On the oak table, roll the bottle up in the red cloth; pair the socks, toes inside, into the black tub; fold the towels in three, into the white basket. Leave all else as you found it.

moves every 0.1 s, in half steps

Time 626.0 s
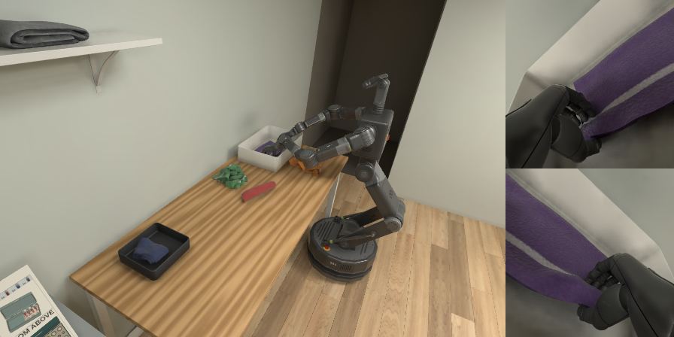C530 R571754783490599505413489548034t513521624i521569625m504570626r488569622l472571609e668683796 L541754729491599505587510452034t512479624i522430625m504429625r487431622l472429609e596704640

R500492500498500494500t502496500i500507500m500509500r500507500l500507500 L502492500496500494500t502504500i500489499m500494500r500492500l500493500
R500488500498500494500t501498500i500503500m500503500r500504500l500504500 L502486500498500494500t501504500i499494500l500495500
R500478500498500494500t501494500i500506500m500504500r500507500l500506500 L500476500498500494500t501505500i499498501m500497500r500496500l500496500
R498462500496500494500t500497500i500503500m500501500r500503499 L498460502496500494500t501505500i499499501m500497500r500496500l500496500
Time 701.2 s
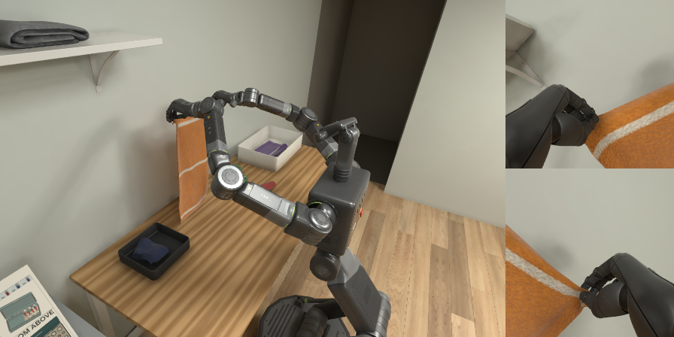C530 R457621602446579529431438538000t519543623i522559627m505553625r487548622l472550609e572628597 L425614543446579530569562462000t518446619i522442627m503449625r488452622l472450610e487632454

hold
hold
R508504500 L502504494
R510510500e508498506 L506514492
R514518498500502498500 L510524490498500498500
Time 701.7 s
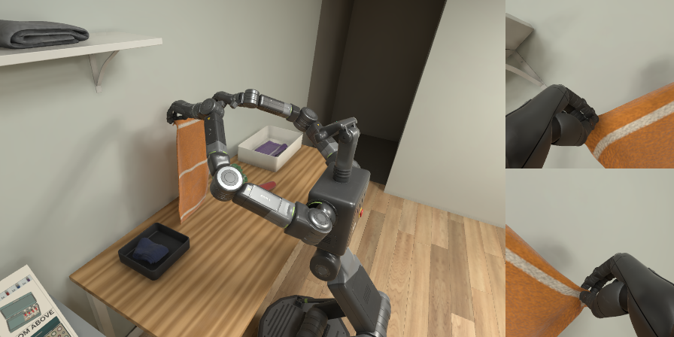C530 R458623601446579530431439538000t519543623i522559627m505553625r487548622l472550609e573628598 L426616543446579530569562462000t518446619i522442627m503449625r488452622l472450610e487633454

R516520496 L512528490
R516526494498500498500 L514532488
R518530494498500498500 L516538488498498498500
R520532494498500496500 L516540488498498496500
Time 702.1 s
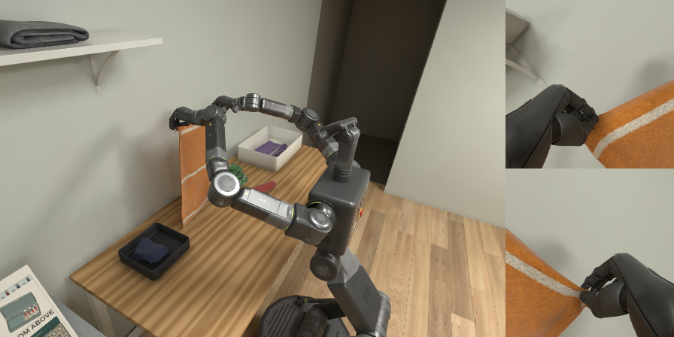C530 R460627600447580529430440538000t519543623i522558627m505553625r487548622l472550609e575629600 L428622542447580529570560461000t518446619i522442627m503449625r488452622l472450610e485637450

R522532492498502496500 L518540488
R524532491498502496500 L520540486498500496500e493514476
R526534489498502496500 L524540483498500496500
R530538487498500494500 L528542481498500494500
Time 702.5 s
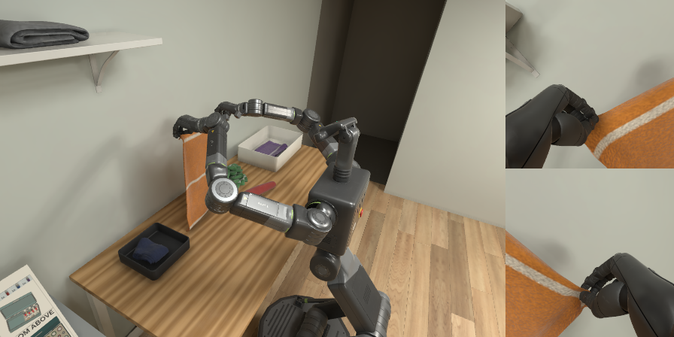C530 R464635598449581528429442539000t519543623i522558627m505553625r487548622l472550609e577631603 L432631540449581528571558460000t518446619i522442627m503449625r488452622l472450610e483640446

R534542485498500494500e518508516 L534544479496500494500
R538546483496500494500e522508518 L535546477496498492500
R540546483496500494500 L539546475496498492500
R544548481496500492500 L541550473496498492500
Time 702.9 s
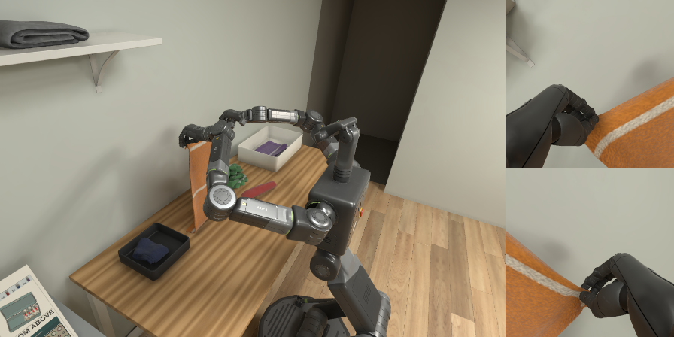C530 R471644594452584526426446540000t519543623i522558627m505553625r487548622l472550609e582633606 L439640536453584526574554459000t518446619i522442627m503449625r488453622l472450610e482643440

R546552479496502492500 L545552473496500492500
R547552477496502490500 L545552471496500492500
R549554477496500490500 L549552471494500490500
R549556475494500490500e522510514 L549554469494500490500
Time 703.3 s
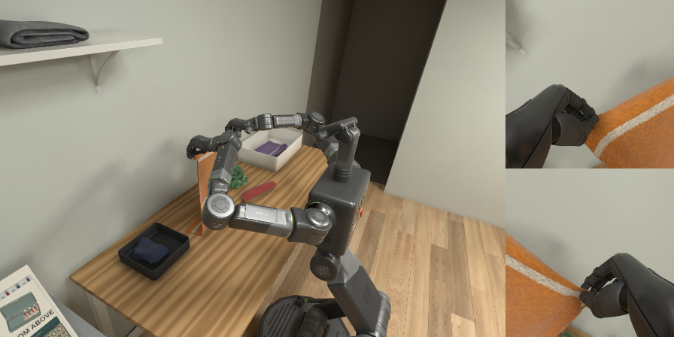C530 R478653590456587524424450542000t519543623i522558627m505553625r487548622l472550609e586636609 L447649532457587524576550458000t518446619i522442627m503449625r488453622l472450610e481647435

R551556475494500490500 L551552469494500490500e501510474
R551556475494502488500 L551554469494498490500
R551556475496500488500 L551554469494498488500
R549556477494500488500 L549556471494500488500
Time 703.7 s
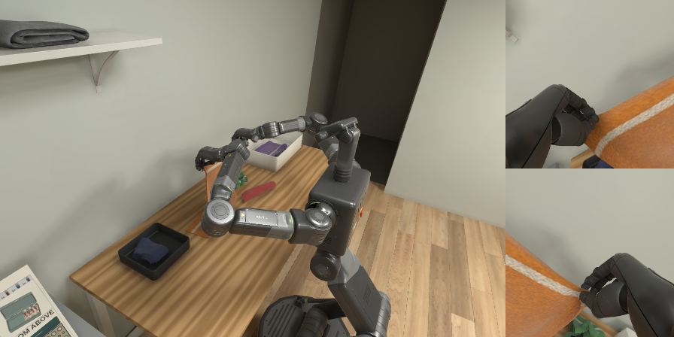C530 R488665584462590520421457543000t519543623i522558627m505553624r487548622l472550609e589638612 L457661526463591521579542456000t518446619i522442627m503449625r488453622l472450610e482650430

R549556477494500488500 L547554471494500488500
R547554477494502488500 L547552471492500488500
R547554477494502488500 L547552471492498488500
R545552477494500488500e512506506 L545552473492498488500
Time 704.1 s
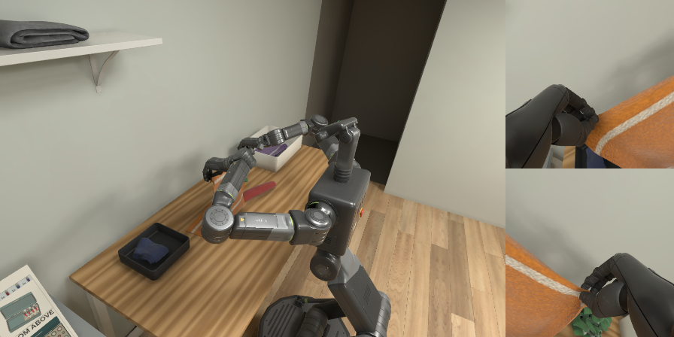C530 R497676580469594517418465545000t519543623i522558627m505553624r487548622l472550609e592642614 L466671521469594517582535455000t518446619i522442627m503449625r488453622l472450610e481653427

R547554477494500486500e510508506 L545554473492500488500e502512486
R547556477494500484500 L545556473492500486500e502510484
R547558477492502482500 L547556471492500484500
R549560475490502480500 L547558471490498482500
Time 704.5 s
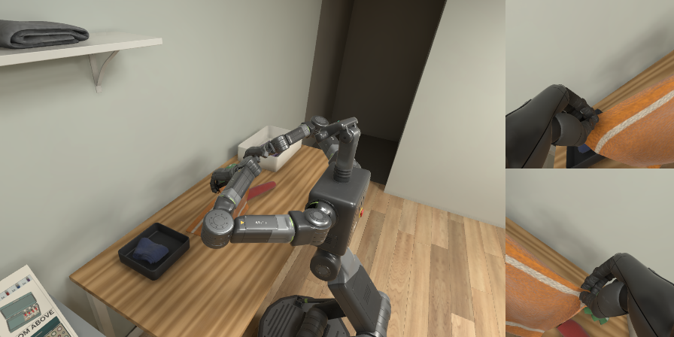C530 R506687575478597512415475547000t519543623i522558627m505553624r487548622l472550609e593644615 L475682516478597512585525453000t518446619i522442627m503449625r488453622l472450610e482656424

R549560475490500480500 L549560471488498480500
R551560475490500480500 L549560471488500480500
R551560477490500480500 L549560471488500478500
R551560475490500478500e502512504 L549560471490500478500
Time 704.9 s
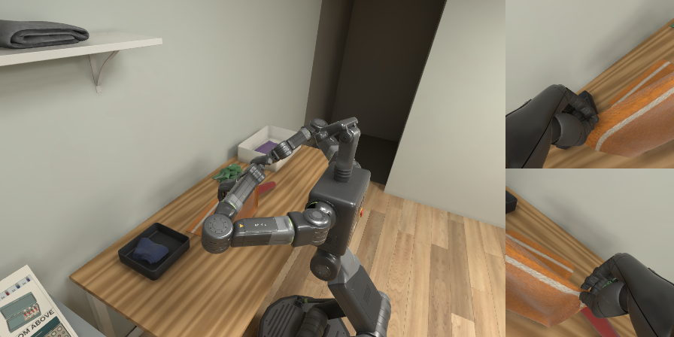C530 R515699570490599505413489548000t519543623i522558627m505553624r487548622l472550609e593648616 L484694511491599505587510452000t518446619i522442627m503449625r488453622l472450610e482660423

R549558475490500478500 L547558471488500480500
R547556475490500478500 L545556471488500480500
R545556477490500478500 L543554473488500480500
R544554479490502480500 L543554475490498480500e500516492
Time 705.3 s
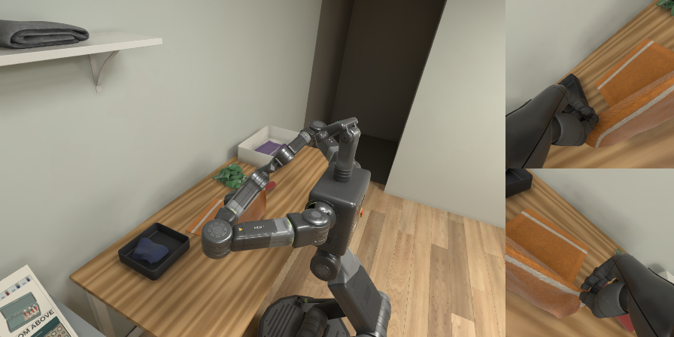C530 R524709565504600498412504548000t519543623i522558627m505553624r487548622l472550609e593651616 L493705506504600498587496451000t518446619i522442627m503449625r488453622l472450610e482664422

R542550481490502482500 L541550475490498482500
R540546481492500482500 L537546477490500484500
R536542483492500484500 L534542479490500484500
R532538485494500486500 L530536481492500486500
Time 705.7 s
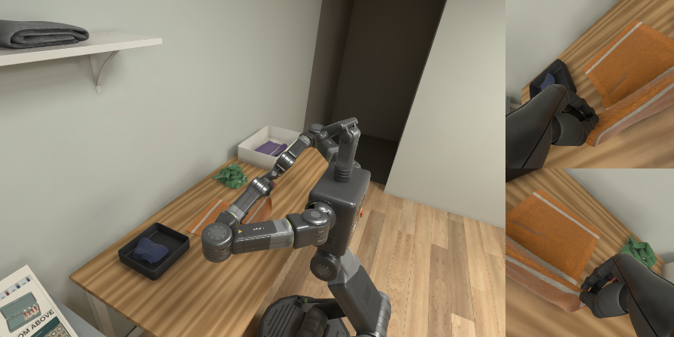C530 R531718561514599492414516548000t519543623i522558627m505552624r487548622l472550609e592655617 L500713502514599492586484452000t518446619i522442627m503449625r488453622l472450610e482667422

R528532487494500488500 L526530483494500488500
R518518492 L518518488
hold
hold
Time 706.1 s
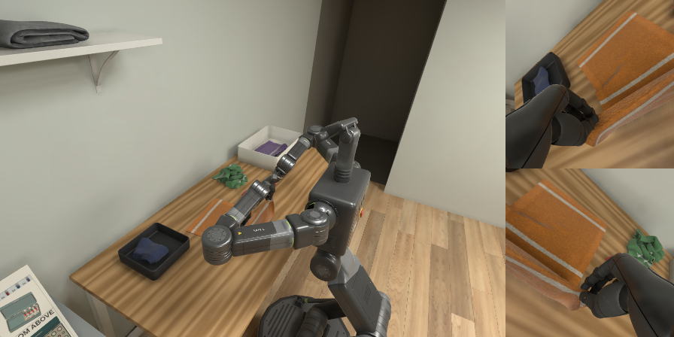C530 R533721560518598490414520547000t519543623i522558627m505552624r487548622l472550609e592657617 L503717500518598491586480452000t518446619i522442627m503449625r488453622l472450610e482670421

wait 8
R502482502502500502500e500482498 L500484498500500502500
R500466502504500506500 L498466498502500506500
R498446502506500508500 L496446500504500510500
R498436502506500510500 L494434500504500512500
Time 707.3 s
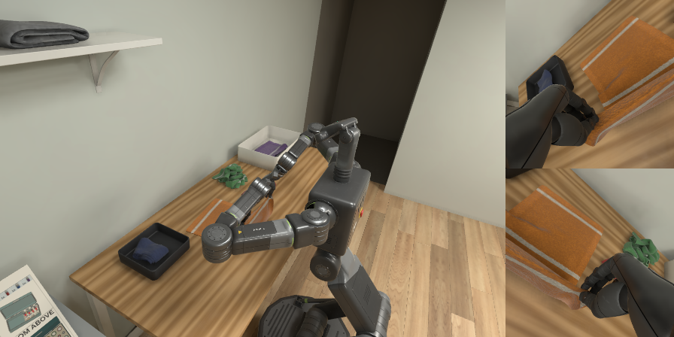C530 R533716560515599492414517547000t519543623i522558627m505552624r487548622l472550609e593653617 L502712501515599492586483452000t518446619i522442627m503449625r488453622l472450610e482667421

R496424504508500512500 L494424502504500512500
R496418506508500514500 L492418502506500514500
R496414506508500514500 L492414502506500516500
R496414504508500514500e516458494 L494416502506500516500e502450502
